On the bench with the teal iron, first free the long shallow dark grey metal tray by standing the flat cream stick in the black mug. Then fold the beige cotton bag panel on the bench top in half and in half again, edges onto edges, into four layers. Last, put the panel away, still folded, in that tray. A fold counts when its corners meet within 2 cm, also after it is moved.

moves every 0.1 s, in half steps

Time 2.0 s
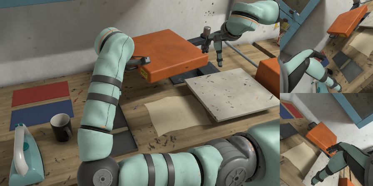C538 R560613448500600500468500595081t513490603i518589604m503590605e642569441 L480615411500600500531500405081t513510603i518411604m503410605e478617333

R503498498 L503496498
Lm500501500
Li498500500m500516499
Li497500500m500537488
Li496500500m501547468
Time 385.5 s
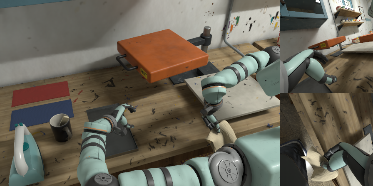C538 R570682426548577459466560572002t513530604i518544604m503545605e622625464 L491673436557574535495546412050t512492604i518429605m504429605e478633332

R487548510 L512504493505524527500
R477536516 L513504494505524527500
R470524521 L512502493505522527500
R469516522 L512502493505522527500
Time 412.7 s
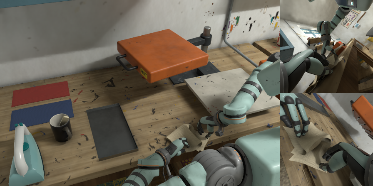C538 R566704444500600499435501576016t513525604i518553605m503555605e635635471 L544704426557564552452577457002t513469605i518455606m503454607e480672332

Lt501487496
hold
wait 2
L503498498501498497500
L503494498502498496500
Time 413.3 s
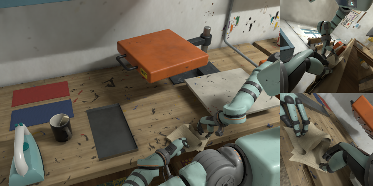C538 R566704444500600499435501576016t513525604i518553605m503555605e635635471 L544704426557563553453577457001t513468605i518455606m503454606e480673331

L503492498504498495500
L503492498504498495500
L503492498504498495500
L503492498506498494500
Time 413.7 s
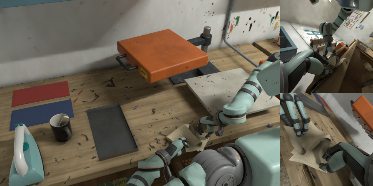C538 R566704444500600499435501576016t513525604i518553605m503555605e635635471 L544703426558560555457580459000t513468605i518456606m503455606e482676329

L505492497507496496500
L506492499505496497500
L506494499504496495500
L506496499504494495500
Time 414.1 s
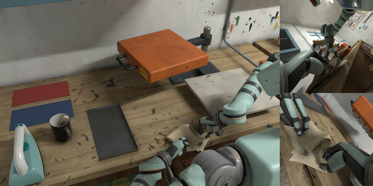C538 R566704444500600499435501576017t513525604i518553605m503555605e635635471 L545702426559555559461584461000t513468605i518456606m503456606e485679327

L508496498505494497500
L509494499505494497500
L509494499505494497500
L508496498505494497500
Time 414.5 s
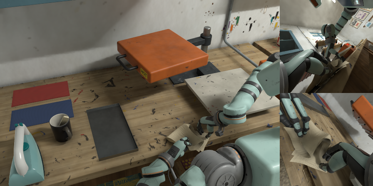C538 R566704444500600499435501576017t513525604i518553605m503555605e635635471 L546701426557551564466586463000t513468605i518456606m503456606e489684324

L508496498504494495500
L508494498504494495500
L507494500505494497500
L507496500505494497500
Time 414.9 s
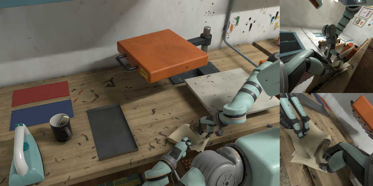C538 R566704444500600499435501576016t513525604i518553605m503555605e635635471 L547701426556547568470588464000t513468605i518456606m503456606e493688322

L508496498505494497500
L508496498505494497500
L508496498504494495500
L506496499504494495500
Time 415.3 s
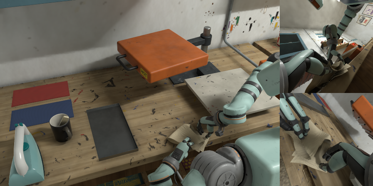C538 R566704444500600499435501576016t513525604i518553605m503555605e635635471 L548700426554543572474590466000t513468605i518456606m503456606e497692319

L504496500503496498500
hold
hold
R503490498
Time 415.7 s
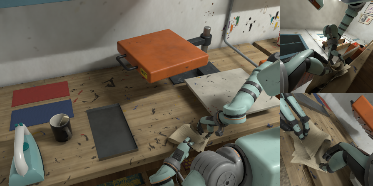C538 R566704444500600499435501576017t513525604i518553605m503555605e635635471 L548700426553541574476591467000t513468605i518456606m503456606e499693318

R504480500
R505474504t500497500i500505500m500502500
R508472509501498502500t500497500
R512474516501496502500t500497500
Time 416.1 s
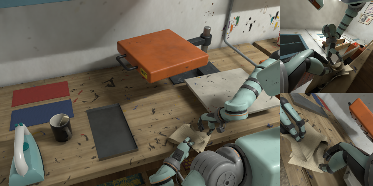C538 R566700444500600500435501576020t513523604i518555605m503556605e637631472 L548700426553541574476591467000t513468605i518456606m503456606e499693318

R514476519500494500500
R516478518500494500500 L506498499502496499500
R515480517500496500500 L509498499502494499500
R509486511 L510498501502492499500
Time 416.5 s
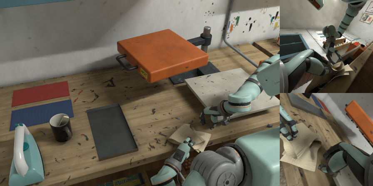C538 R569695449500600500432500573024t512521604i518558605m503557605e644629473 L549700426552540576478592467000t513468605i518456606m503456606e501694318

R504494502 L510496501503492498500
R502498499 L511496498503492498500
L511498498504492500500
L509498499504492500500
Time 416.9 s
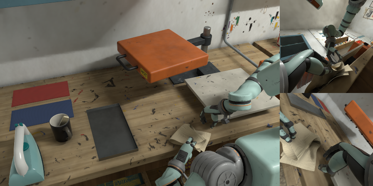C538 R569695450500600500432500573024t512521604i518558605m503557605e645629473 L551700427548537580481593468000t513468605i518456606m503456606e507698316

L510498501502492499500
L510498501502490499500
L509498499503490498500
L511498498503492498500
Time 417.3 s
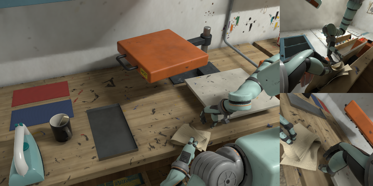C538 R569695450500600500432500573024t512521604i518558605m503557605e645629473 L552700427542535584485594469000t513468605i518456606m503456606e513701314

L510496501502492499500
L510496501502492499500
L509498499503494501500
L506498499503496501500
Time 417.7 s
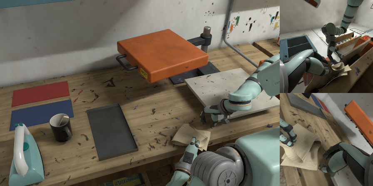C538 R569695450500600500432500573024t512521604i518558605m503557605e645629473 L554700428537533587487594470000t513468605i518456606m503456606e519704312

hold
hold
R500500500500492500500t500497500i500503500m500504500
R500502500500486500500
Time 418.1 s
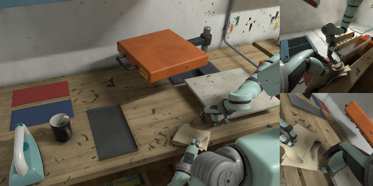C538 R569695450500600500430500571025t512521604i518558605m503558605e645629473 L554700428536532587487595470000t513468605i518456606m503456606e520704312

R500502500500484500500
R497502499501482502500
R497502499501482502500
R498504501500482500500
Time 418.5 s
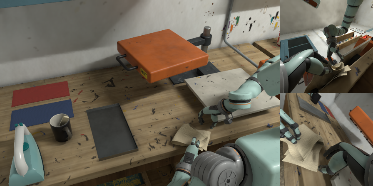C538 R568696450500600500421500561030t512518604i518561605m503561605e648631474 L554700428536532587487595470000t513468605i518456606m503456606e520704312

R498504501500482500500
R498502501500482500500
R498502501500482500500
R497504499500482500500
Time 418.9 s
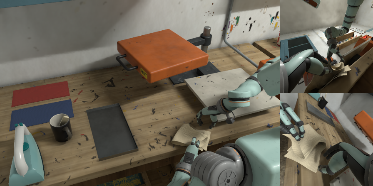C538 R567697451500600500413500550030t512518604i518561605m503561605e650632474 L554700428536532587487595470000t513468605i518456606m503456606e520704312

R499504498500482500500
R498502501501484502500
R498506501499484503500
R499510498498486501500
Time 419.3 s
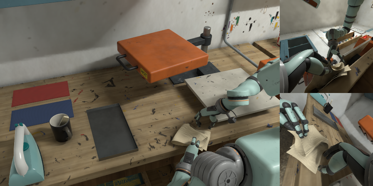C538 R567699451500600500408500539030t512518604i518561605m503561605e652634475 L554700428536532587487595470000t513468605i518456606m503456606e520704312

R499514498500492500500
R502516499
R502516499500498500500
R502514499
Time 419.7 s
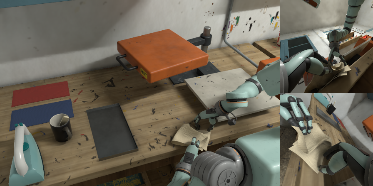C538 R566703451500600500406500534030t512518604i518561605m503561605e652637475 L554700428536532587487595470000t513468605i518456606m503456606e520704312

hold
hold
R502498499
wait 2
Rt501499500 Le490498504
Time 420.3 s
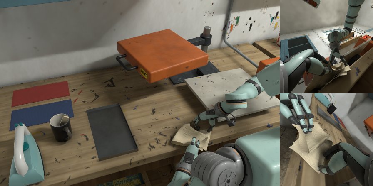C538 R566704451500600500406500534030t512518604i518561605m503561605e652638475 L554700428536532587487595470000t513468605i518456606m503456606e520704312

Le469490510
Le453484515
Le449482517
Rt500499501 Le449480520
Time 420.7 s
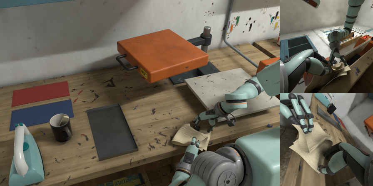C538 R566704451500600500406500534030t513518604i518561605m503561605e652638475 L554700428536532587487595470000t513468605i518456606m503456606e511701315

Rt500503500i500499500 Le446476523
Rt501508499i500496500m501498500 Le443474530
Rt501512497i500493499m501496499 L503498498500500500500e439470538
Rt501508499i500496500m500497500 Le433464548
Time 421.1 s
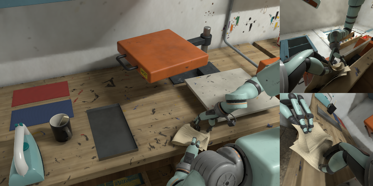C538 R566704451500600500406500534022t513524604i518557605m504559605e652638475 L554700427537532587487595470000t513468605i518456606m503456606e499695321

R502498499t500503500 Le431458559
Rt499491502i500505501m500503501 Le431454571
Le436452579
Rt499490501i500505500 Le445452583
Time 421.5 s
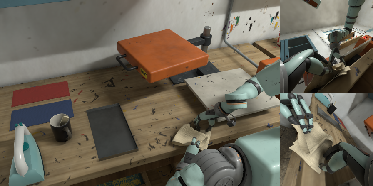C538 R566704451500600500406500534024t513523604i518559605m504560605e652638475 L554700427536532587488595470000t513468605i518456606m503456606e484685336

Rt500492500i500502500 Le456454585
Rt500493500 Le465456585
L502498499e478470560
Le492488526
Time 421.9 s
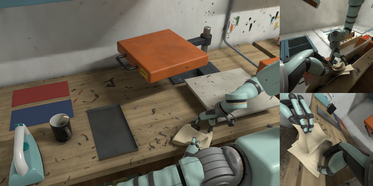C538 R566704451500600500406500534032t513516604i518561605m504561605e652638475 L554700428536532588487595470000t513468605i518456606m503456606e476676352

hold
Rt500498501
Rt500499501
Rt500500501 L504496500
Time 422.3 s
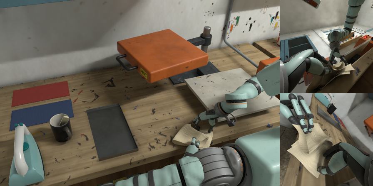C538 R566704451500600500406500534033t513516605i518560605m504561605e652638475 L554700428536532587487595470000t513468605i518456606m503456606e476675353

L508498502502496499500
L511498503502492499500
Rt500501500 L511496503502492499500
L512496504504492500500
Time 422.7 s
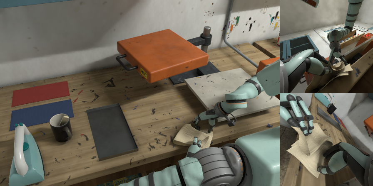C538 R566704451500600500406500534032t513516605i518560605m504561605e652638475 L556700429532531590490595471000t513468605i518456606m503456606e478680352

L512498504504492500500
Rt500502499 L512498504503492498500
L512498504503492498500
L509498504503492501500
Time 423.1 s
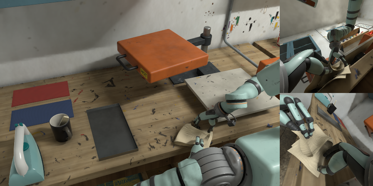C538 R566704451500600500406500534031t513517604i518560605m504561605e652638475 L558700430527528592492596473000t513468605i518456606m503456606e481686352

Rt500502500 L508500505503492501500
L509500504503492498500
L508500502502494499500
L507500503503494501500
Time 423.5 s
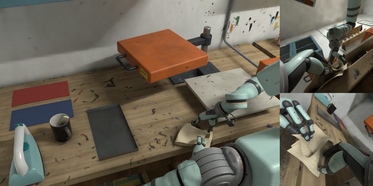C538 R566704451500600500406500534031t513518605i518561605m504561605e652638475 L559701431521526594494597475000t513468605i518456606m503456606e484691352

L507500503503494501500
L507500503503494501500
L508500505502492499500
L508498505502492499500
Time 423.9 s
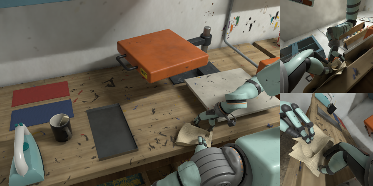C538 R566704451500600500406500534031t513518605i518561605m504561605e652638475 L560701432516524596496597476000t513468605i518456606m503456606e487695351

L508498502504494500500
Rt500502500 L507500503503494501500
hold
hold
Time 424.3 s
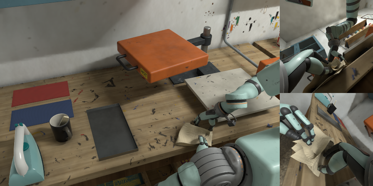C538 R567704451500600500406500534030t513518605i518561605m504561605e652638475 L561701433513523597497597478000t513468605i518456606m503456606e490699351

hold
L500496496500502500500
L496496493500506500500
L493498493500508500500
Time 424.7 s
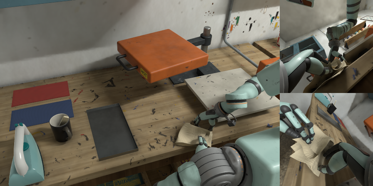C538 R567704451500600500406500534030t513519605i518561605m504561605e652638475 L560701432515523596496597478000t513468605i518456606m503456606e489697351

L494496494500506500500
Rt500500499 L496496493500506500500
L496496493498506501500
L494496494498506501500
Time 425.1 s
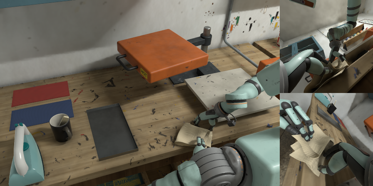C538 R566704451500600500406500534030t513518604i518561605m504561605e652638475 L558701431520524595495597477000t513468605i518456606m503456606e486693351

L494496494500506500500
L495496491500506500500
Rt500500501 L496496493500506500500
L498498497
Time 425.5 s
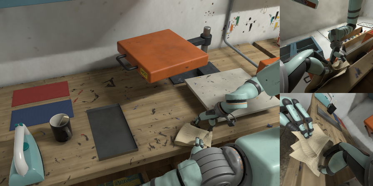C538 R566704451500600500406500534030t513518604i518561605m504561605e652638475 L557701430524524594494597477000t513468605i518456606m503456606e483689351

L501498497
hold
hold
hold
Le505504490
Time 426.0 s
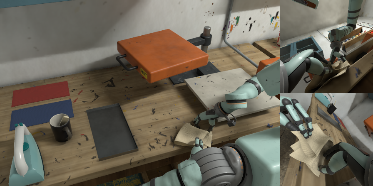C538 R566704451500600500406500534030t513518605i518561605m504561605e652638475 L557701429524524594494597477000t513468605i518456606m503456606e483689351

Le519520455
Le538532428
Le550536420
L502496499e558536422
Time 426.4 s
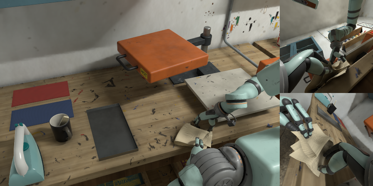C538 R566704451500600500406500534030t512518605i518561605m504561605e652638475 L557701429525524594494597477000t513468605i518456606m503456606e490694337

Le567536429
Le571534436
Le573532443
Le572528453
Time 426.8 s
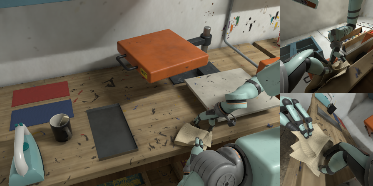C538 R566704451500600500406500534030t512518605i518561605m504561605e652638475 L557701429524524594494597477000t513468605i518456606m503456606e506702322

Le570524464
Rt501499500 Le567520471
Le561516477
L502496499499500498500e545512486
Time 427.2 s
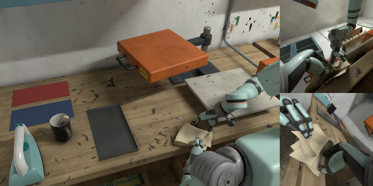C538 R566704451500600500406500534030t513518605i518561605m504561605e652638475 L557701430524524594494597477000t513468605i518456606m503456606e520706315

L499492498499502494500e524506493
L496486498498502489500e510502496
L496486500498502489500e504502500
Rt500499500 L496486500498502489500
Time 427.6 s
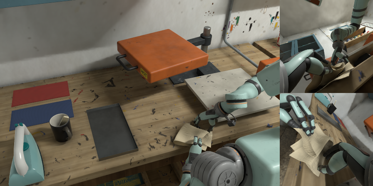C538 R566704451500600500406500534030t513518604i518561605m504561605e652638475 L556699430527524593500597475000t513468605i518456606m503456606e524707314

L496486498498502489500
L496488498496500490500
L497488499496500490500
L497486499498502489500
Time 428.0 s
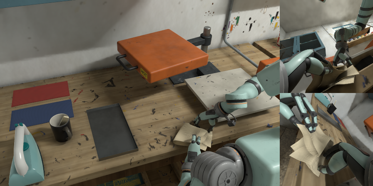C538 R566704451500600500406500534030t513518604i518561605m504561605e652638475 L555696430530524592508596473000t513468605i518456606m503456606e524707313

L496486498499502491500
L496488498498500492500
L497488499496500490500
L497486499498502489500
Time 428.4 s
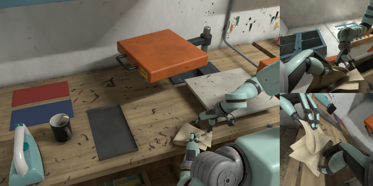C538 R566704451500600500406500534031t513518604i518561605m504561605e652638475 L554694430533524591515594470000t513468605i518456606m503456606e525706313

L497486499499502491500
L496488500498500489500
L496488500498500489500
L497488502496500490500
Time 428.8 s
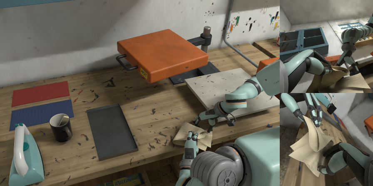C538 R566704451500600500406500534031t513517604i518561605m504561605e652638475 L552692430535523591522592469000t513468605i518456606m503456606e525707313

L498488501496500490500
L498488501498500489500
L498488501499500491500
L497486499499500491500
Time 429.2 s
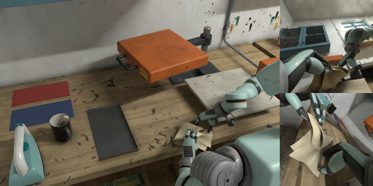C538 R566704451500600500406500533031t513517604i518561605m504561605e652638475 L551690431537521590529590467000t513468605i518456606m503456606e527708313

L496488500496500490500
Rt499501501 L497488502496502490500
L498488504498502489500
L496488505498500489500
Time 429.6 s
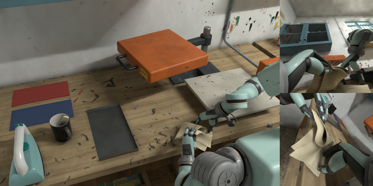C538 R567704451500600500406500533030t512518605i518561605m504561605e652638475 L551688431540521589535587465000t513468605i518456606m503456606e528708313

L495488503496500490500
R502498499 L502498499500500500500
Rt500500499
hold
hold
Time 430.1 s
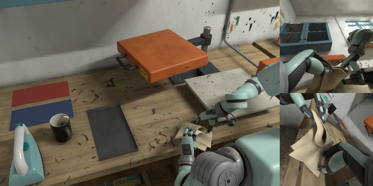C538 R566704451500600500406500534031t513518605i518561605m504561605e652638475 L550688432540521589535586464000t513468605i518456606m503456606e529709313

L502496499
R502496499 L502498499
hold
hold
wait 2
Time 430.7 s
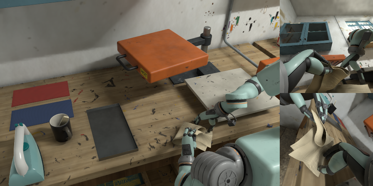C538 R567704451500600500406500534031t513518604i518561605m504561605e652638475 L550689432540521589535586464000t513468605i518456606m503456606e529709313

Le486498504
Le466494506
L501496497e454488509
Le445484513
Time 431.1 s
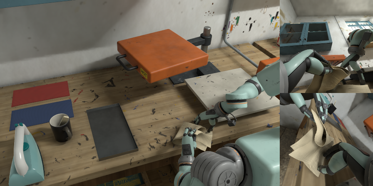C538 R566704451500600500406500534031t513518604i518561605m504561605e652638475 L550688432540521589536586464000t513468605i518456606m503456606e522707314

Le429478522
L502498499e415470533
Le404462547
Le403454560
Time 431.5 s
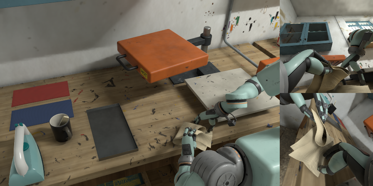C538 R566704451500600500406500534031t513518604i518561605m504561605e652638475 L550688432540520589536586464000t513468605i518456606m503456606e504700321

Le423460554
L502498499
hold
hold
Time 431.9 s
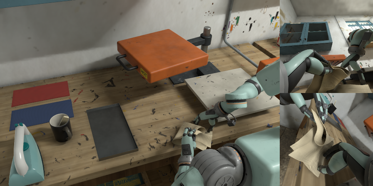C538 R566704451500600500406500534031t513518604i518561605m504561605e652638475 L550689432540521589536586464000t513468605i518456606m503456606e494695328

R503500498 L503498498
Re501500497 L502500499e498492504
R502500499e499496494 Le500484504
Re499494491 Le504478502
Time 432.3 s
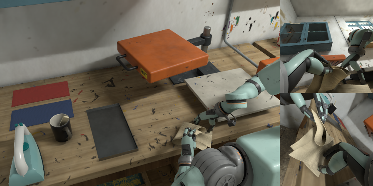C538 R566704451500600500406500534030t513518604i518561605m504561605e652637475 L550689432540521589536586464000t513468605i518456606m503456606e494693328

Re501492490 Le507476500
Re502490487 Le508474502
Re502490487 Le508472502
Re502490487 Le508474502
